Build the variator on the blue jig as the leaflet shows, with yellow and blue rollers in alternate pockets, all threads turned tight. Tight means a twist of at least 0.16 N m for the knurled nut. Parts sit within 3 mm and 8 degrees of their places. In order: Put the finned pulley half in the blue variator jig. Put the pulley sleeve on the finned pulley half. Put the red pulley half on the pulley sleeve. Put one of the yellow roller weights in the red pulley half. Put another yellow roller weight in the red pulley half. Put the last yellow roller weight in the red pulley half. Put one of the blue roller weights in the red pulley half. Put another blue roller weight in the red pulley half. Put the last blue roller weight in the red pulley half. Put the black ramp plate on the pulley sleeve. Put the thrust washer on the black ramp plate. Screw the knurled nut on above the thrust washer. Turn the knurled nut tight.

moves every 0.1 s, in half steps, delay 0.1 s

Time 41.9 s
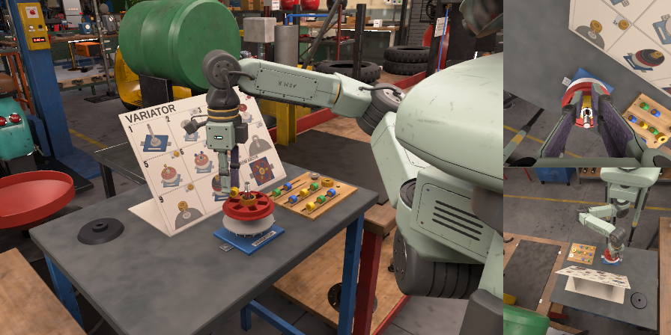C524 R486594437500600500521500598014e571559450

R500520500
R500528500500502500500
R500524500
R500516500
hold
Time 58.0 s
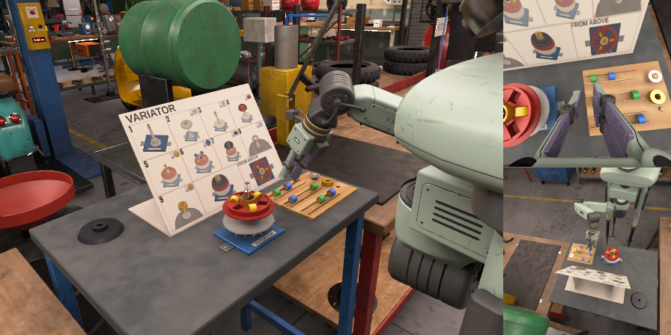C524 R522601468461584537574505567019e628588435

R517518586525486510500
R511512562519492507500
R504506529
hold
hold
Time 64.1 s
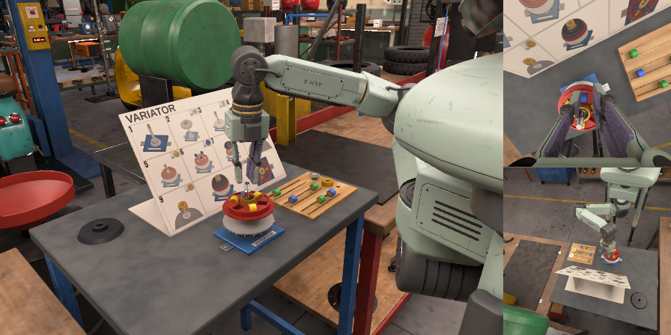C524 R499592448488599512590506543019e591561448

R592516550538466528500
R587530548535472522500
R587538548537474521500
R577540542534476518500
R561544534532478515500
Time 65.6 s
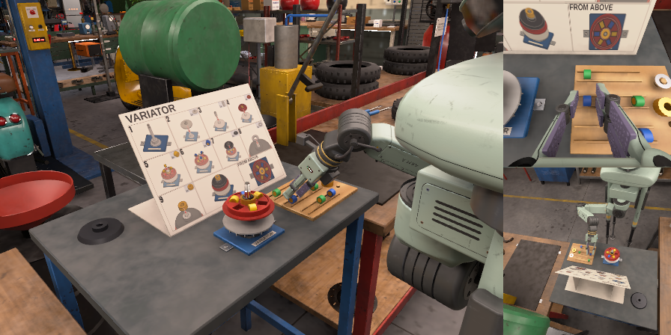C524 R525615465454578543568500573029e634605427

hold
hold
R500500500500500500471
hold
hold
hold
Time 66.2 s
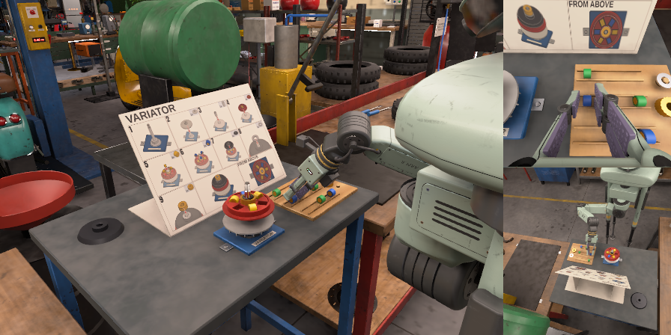C524 R525615465454578543568500573017e634605428

hold
hold
hold
hold
R499484498500496497500
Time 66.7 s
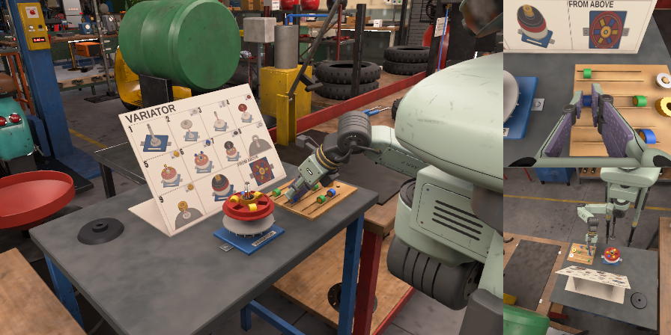C524 R525615465454578543568500573014e634605428

R497458497502490490500
R484436490504476478500
R460428479507458465500
R436432463506448458500
R420444453506446458500e391398566
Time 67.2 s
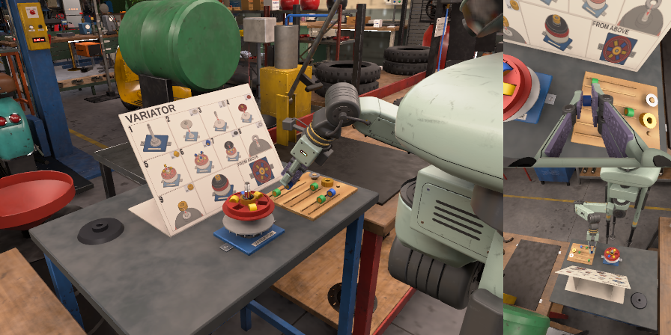C524 R517600461463586534544484588014e623584439

R413458449505446464500
R410470448502448469500
R410474446499448469500
R410474443498446470500
R419474438496442471500
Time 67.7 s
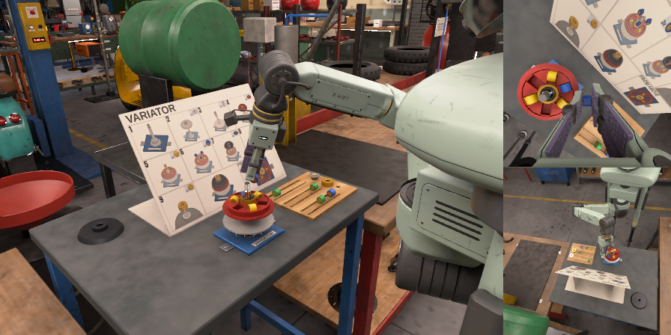C524 R494591447478596520490477597014e590565450

R428472430493436471500
R460476421491430471500
R510490420488430471500e457474493
R537514436486440478500e493494498
R528542465490458485500e502516506
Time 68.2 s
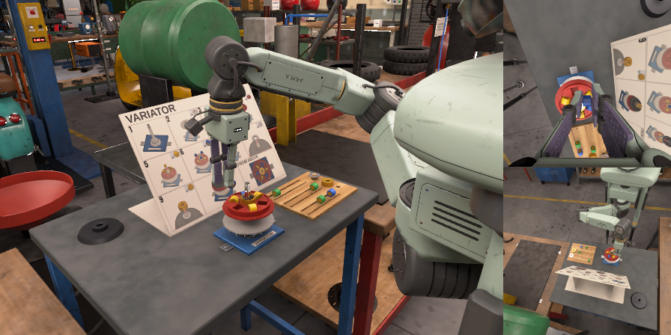C524 R488587428496600504433495574014e571558450

R511548488492476491500e505516506
R503528500
hold
hold
R500500500
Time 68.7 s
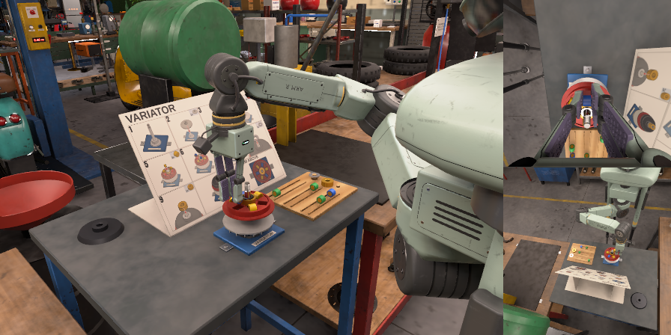C524 R489594426500600500426500567014e572560451

R500506500
R502514499
R500524500
R500526500
R500520500
hold
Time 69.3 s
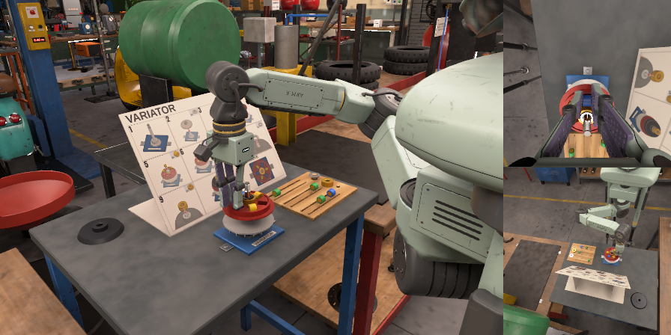C524 R489599426500600500426500567014e572563452

R500502500
hold
hold
R500502500500500500510
R500502500500500500505
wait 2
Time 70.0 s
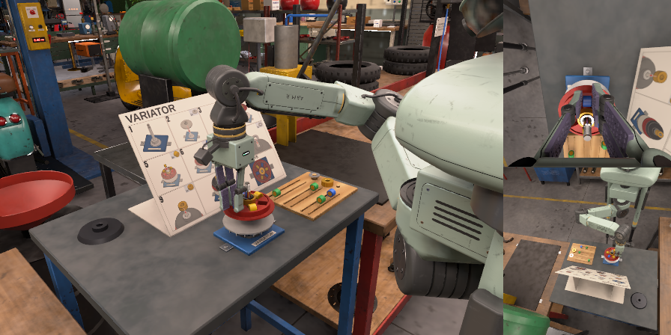C524 R489599426500600500426500567019e573563452

R503486497500504500500
R506464495503510500500
R523458480510524502500
R548474455515542505500
R571496454518556508500
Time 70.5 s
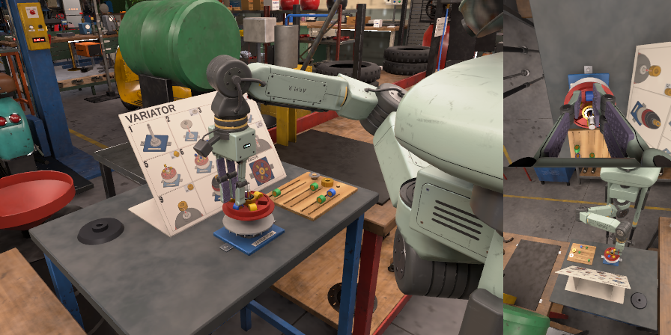C524 R491594425499600503432497573019e574558450

R585512482520564511500
R591518516519564513500
R586520547517560514500
R578518565514556517500
R572516573514552517500
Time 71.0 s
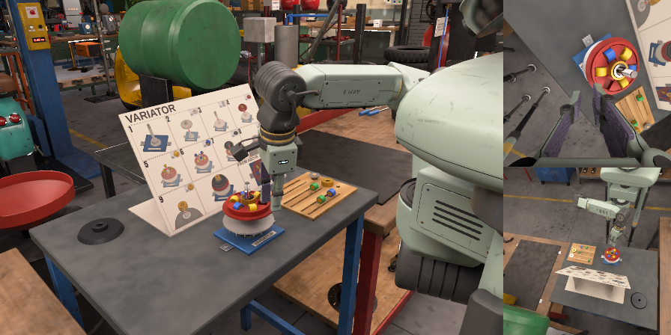C524 R514596425495597524486475596019e604552439

R567516577514548517500
R564516579513546518500
R564514579513546518500
R565514581514546519500
R565516581514546522500
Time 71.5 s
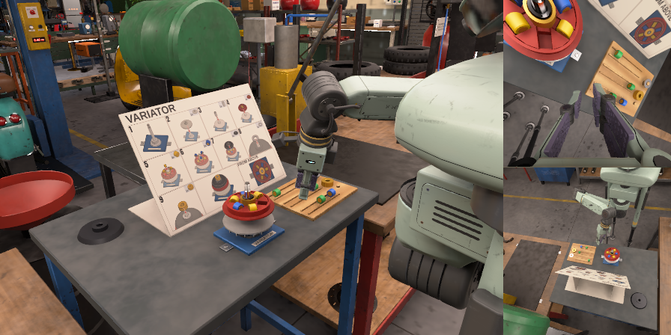C524 R530600443493593537528467590019e623559430

R567516583514544525500
R563514578513540524500
R556512570511536522500
R540510552509528516500
R518504524
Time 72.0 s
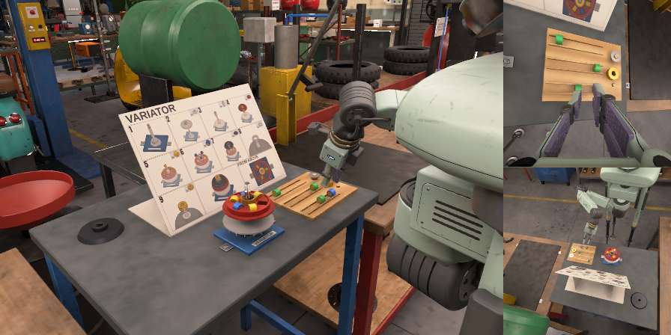C524 R548604465491586550568469566019e641572417

hold
R497498500503500500500
R498500501
R500500500
R503506503489498499510
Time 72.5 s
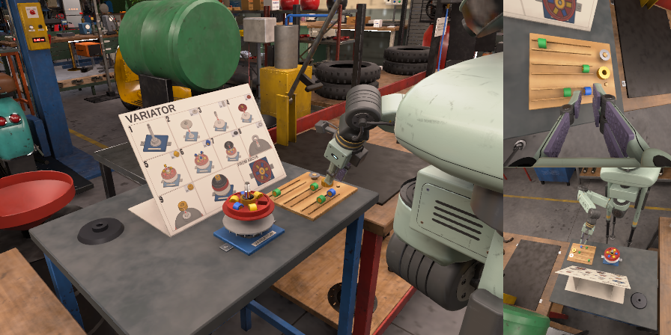C524 R550605467491585553571468563019e642572416

R506514510472496501500
R513526518456496501500e488528526
R517534522446494502500e481528533
R513538518452494502500e479526531
R508542512470498502500
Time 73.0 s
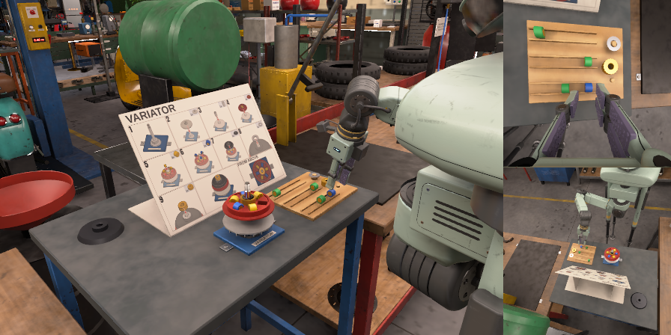C524 R552609470488596526569489572029e639577421

R504536505487500501500
R501518502
R500504500
hold
R500500500500500500500
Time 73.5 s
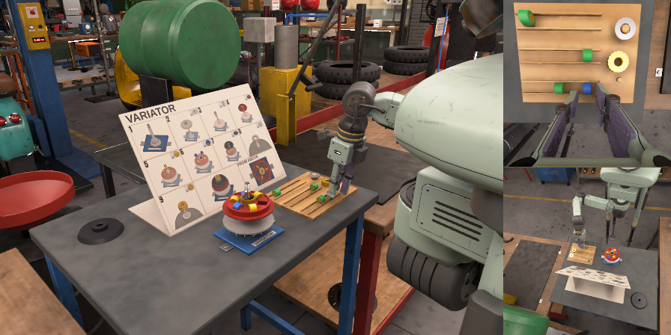C524 R553616471487598512568500573029e638581423

R500500500500500500471
hold
hold
hold
hold
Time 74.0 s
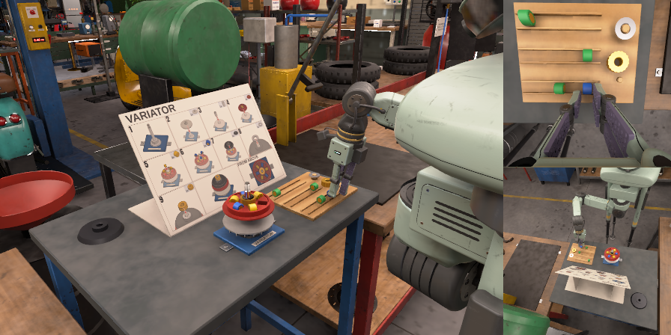C524 R553616471487598512568500573015e638581423

hold
hold
hold
R497486497499496498500
R489460491499492498500
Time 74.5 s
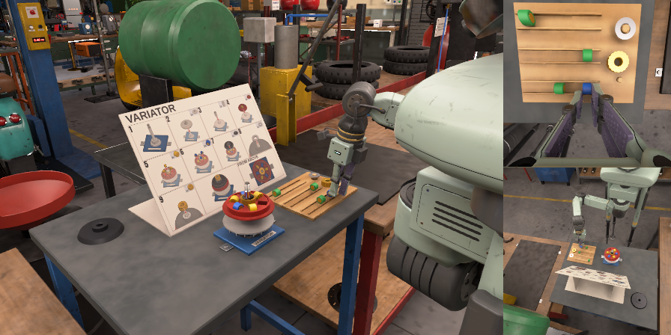C524 R553616471487598512568500573014e638580424

R470442475499488496500
R448438455499482493500
R432444440498478491500e452418521
R424450434496476493500e448416519
R422454432496476493500
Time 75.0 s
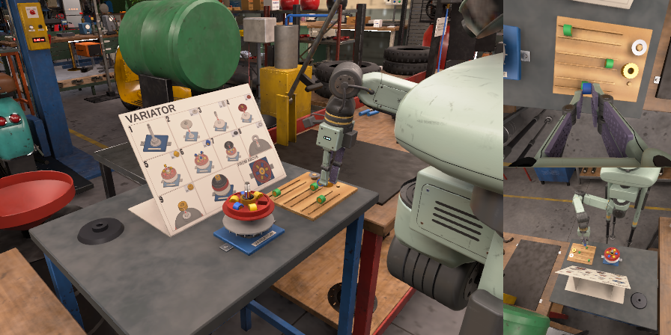C524 R541602461491599509556497583014e628563429

R421458434495476494500
R421458434495478494500e423472543
R420458429495478494500
R418464428495476494500
R417474429495472494500
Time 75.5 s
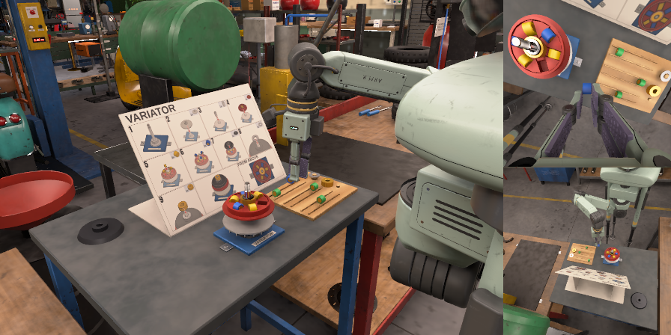C524 R520590443496600504537498593014e607553438

R430498441495474494500
R456530462496480495500
R480540483496488498500
R496524495
hold
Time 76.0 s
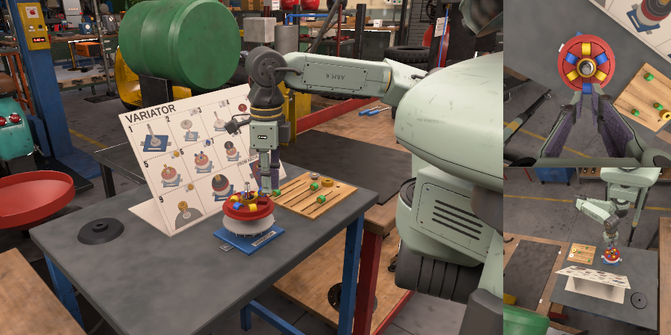C524 R507593432501600500520500598014e595551443

R500500500
hold
R498506501
R498514501500498500500
R500522500
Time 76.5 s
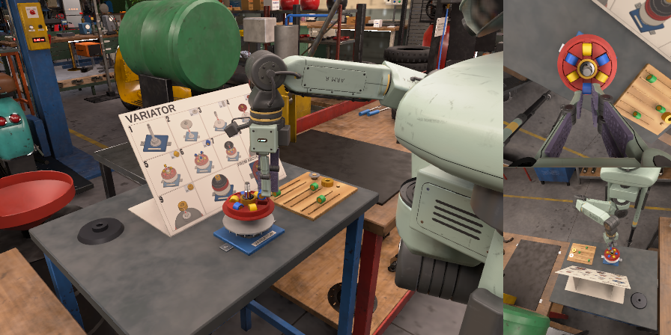C524 R507595432500600500520500598014e595552443

R500524500
R500518500
R500510500
hold
hold
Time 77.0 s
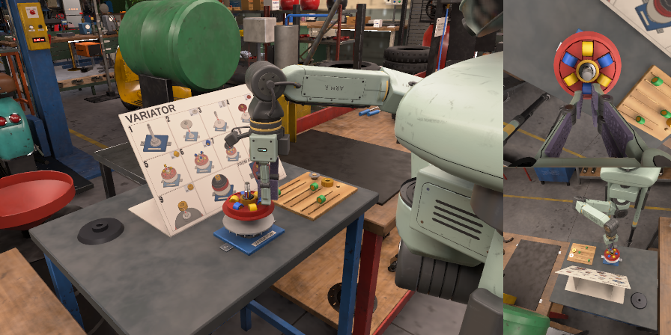C524 R507599432500600500519500598014e595554444

R500500500500500500510
R500500500500500500505
hold
hold
R500494500
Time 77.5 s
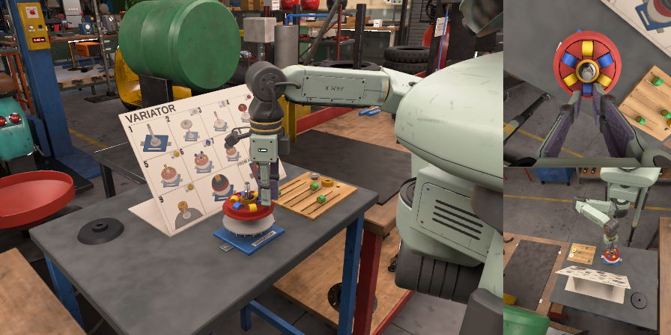C524 R507599432500600500519500598019e595554444

R500470500501502502500
R497440500503502503500
R487414498502504506500
R469408495502506509500e471466488
R438436490504508510500e440490510
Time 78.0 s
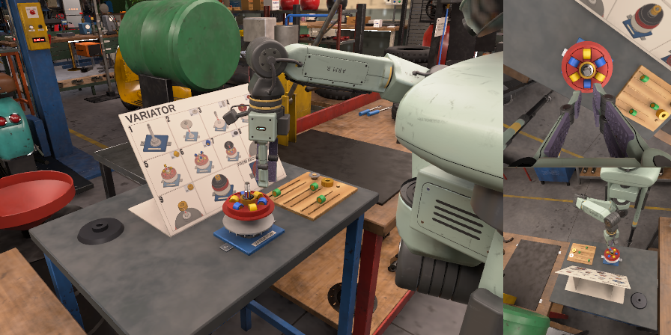C524 R504583432496600502522499597019e593548441

R410476485504508510500e418498519
R395508483505506509500e405510522
R389522483505506509500e399520521
R389530483504506510500e404516512
R389530483504506510500e410510504
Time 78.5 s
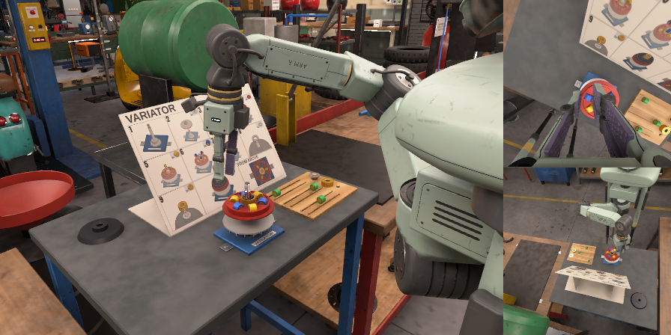C524 R481582428489599505528498596019e574549446

R392530483504506510500e403528505
R392530486504506510500e406532502
R389532491502506511500e411524493
R390532495502506511500
R391532502504506510500
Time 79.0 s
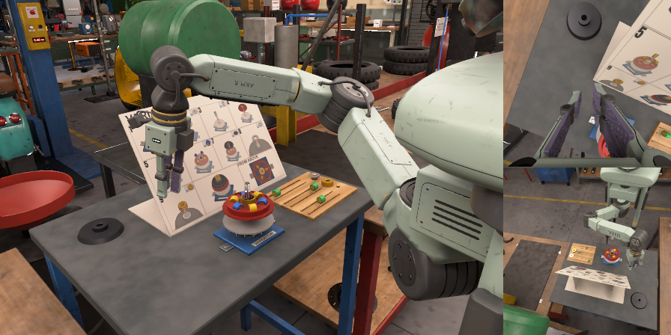C524 R452590425482598508533498594019e549554446

R390532514504506510500
R392532525502506511500
R397530534503506513500
R398532544505506512500
R402534549504506510500
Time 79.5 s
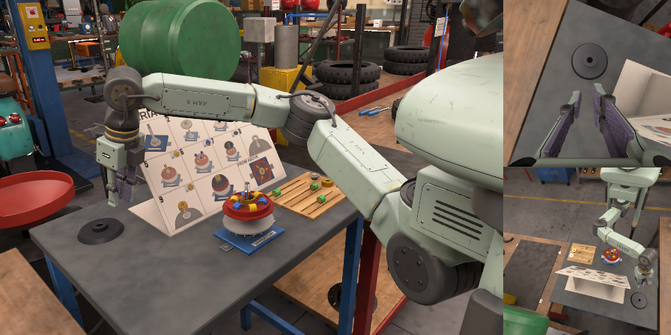C524 R422598432474596512539499592019e525560438

R421540543504506510500
R445542532504504510500
R470528518
hold
R500502500
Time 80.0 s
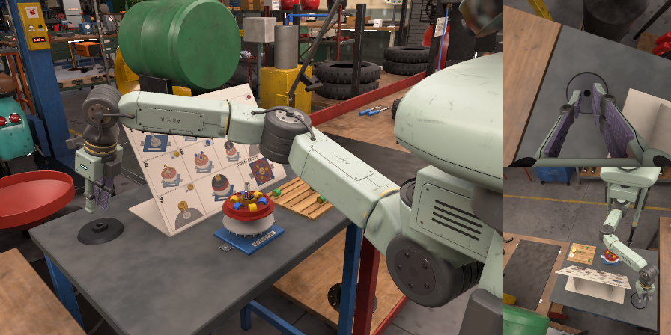C524 R409606439469594514542500591019e517566435

hold
R498504501500500500535
R497510503
R497520503
R497524503
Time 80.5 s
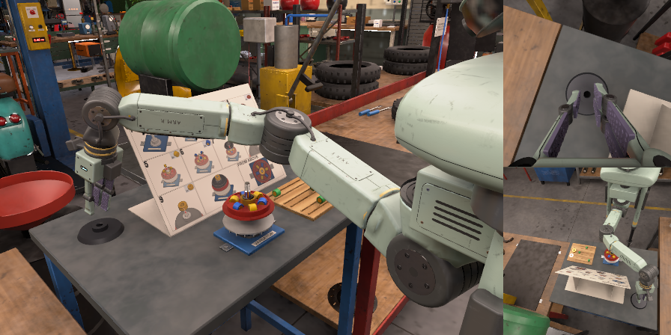C524 R409607440469594514542500591026e517566435

R497526503
R496526501
R496528501
R498530501
R500528500
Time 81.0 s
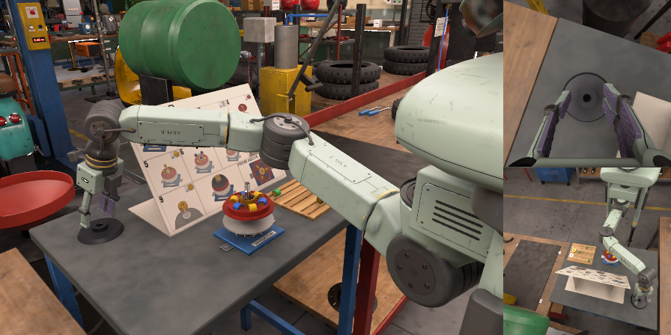C524 R408614440469594514542500591054e516569436

R500516500
R500506500
hold
hold
R500500500500500500469
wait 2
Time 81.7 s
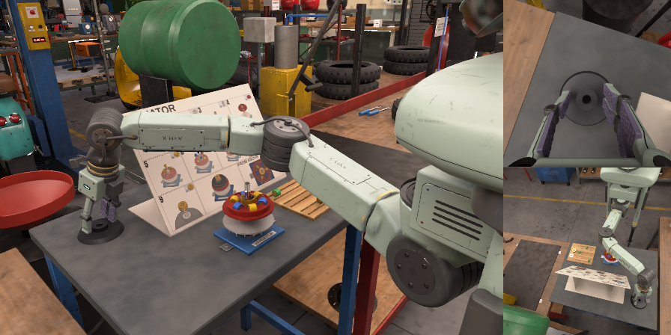C524 R408617440469594514542500591053e517571437

hold
hold
hold
hold
hold
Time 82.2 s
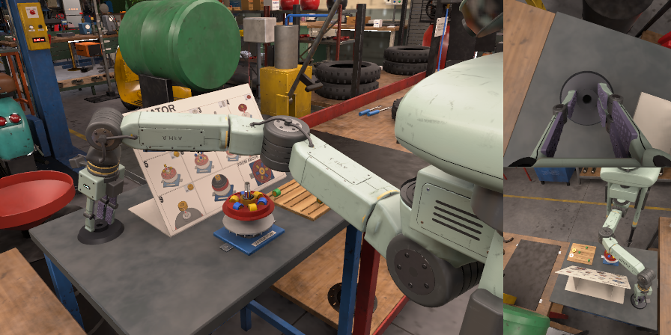C524 R408617440469594514542500591035e517571437

R500486500
R503460497500502500500
R515436487500506500500
R535422470500508500500
R551428455500508500500
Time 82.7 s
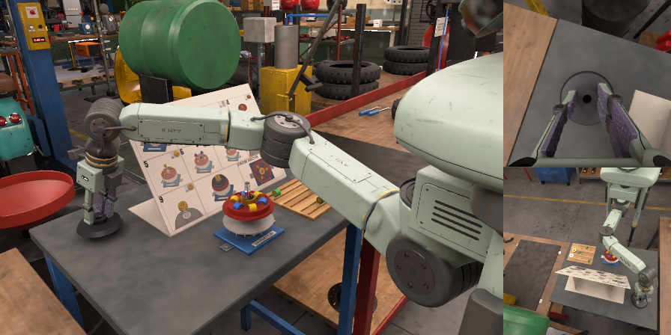C524 R409610439470594515543500590035e517568436

R566442445500508500500
R575460440499508498500e548472519
R581468435499508498500e542496524
R583472440499508498500e541500523
R589474449499510498500e548488519
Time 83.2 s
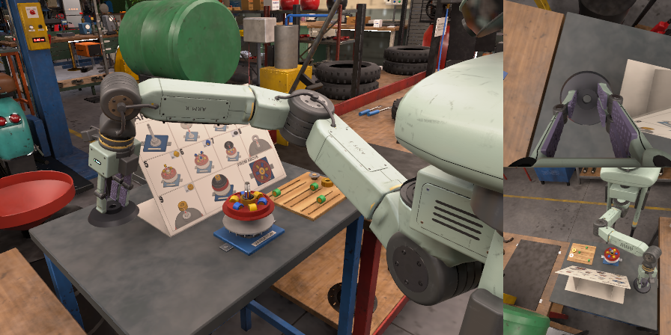C524 R428595423470594518550500586035e531559441

R595474460499510498500
R598472473500510497500
R600472490497508497500
R602472504497508497500
R602474520499510498500
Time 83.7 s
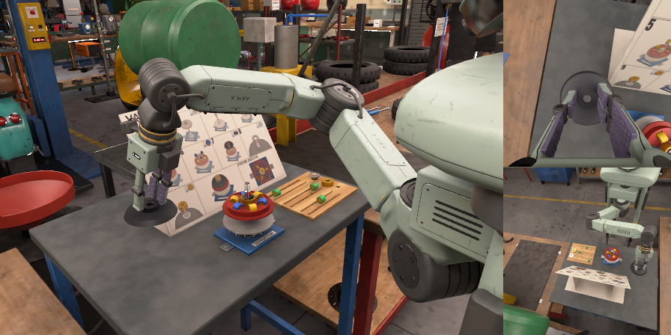C524 R451589415471594520557500582035e545555445

R597474532500510497500
R596474543499508498500e588512516
R593476549499508498500e591512510
R591478553500508500500e599504501
R594480553502510499500
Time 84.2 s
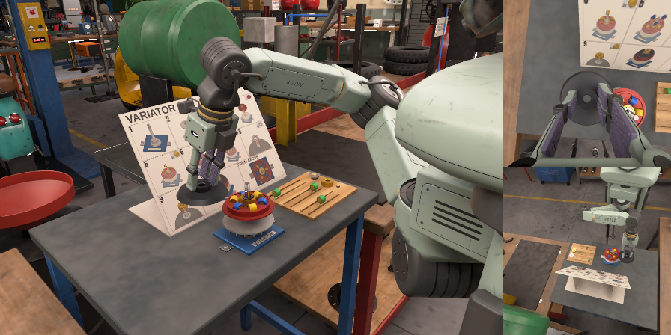C524 R479582425473594522564500577035e575555448

R583488547499508498500
R570502540499508498500
R546508529
R522504513
hold
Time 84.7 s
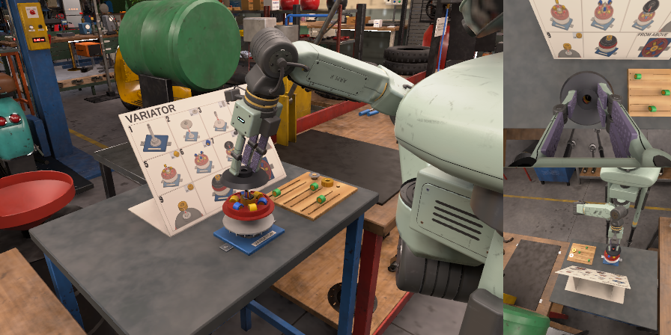C524 R496581434475594523568500573035e590559448

hold
hold
R500512500
R498526501
R498532501
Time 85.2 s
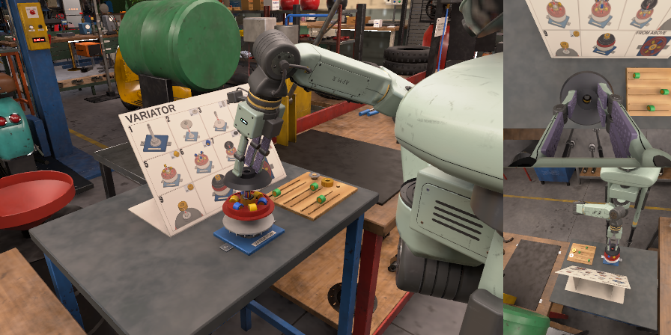C524 R496584435475594523568500573035e591560448

R500530500
R502530499
R502532499
R500530500
R500528500
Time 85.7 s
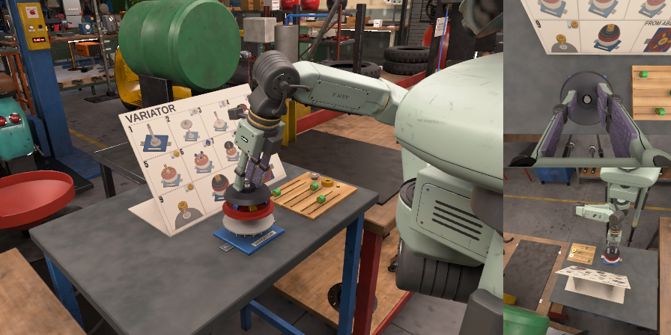C524 R496592435475594523568500573035e592564449

R500516500
hold
hold
R500504500500502500517
hold
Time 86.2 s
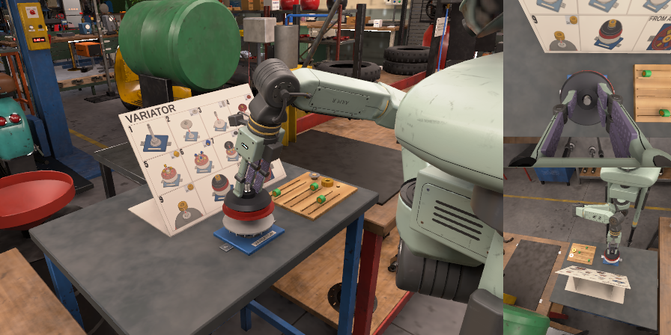C524 R496594435475594523569500573036e592565449

R500504500500500500500
hold
hold
hold
R503486500
